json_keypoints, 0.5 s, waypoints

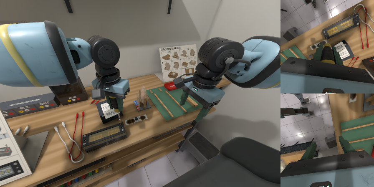R 350 -301 191, -1 0 -100, 100 0 -1, 75. L 469 -35 194, 0 -1 -100, 62 79 -1, 29. Base. Head -21 39. Camera 193 -31 472, 72 -28 -63, -36 -93 0
{"right": {"points": [350.9, -301.1, 310.7, 302.7, -300.7, 191.1, 397.3, -300.6, 190.4]}, "left": {"points": [469.1, -33.7, 313.9, 483.8, -15.6, 193.7, 453.7, -54.0, 194.1]}, "base": [0.0, 0.0, 0.000], "head": [-0.369, 0.684]}

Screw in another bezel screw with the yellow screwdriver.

{"right": {"points": [351.5, -301.2, 310.8, 303.0, -299.5, 191.3, 397.6, -300.7, 190.4]}, "left": {"points": [472.1, -32.6, 311.8, 482.1, -35.3, 191.8, 462.4, -31.5, 191.8]}}
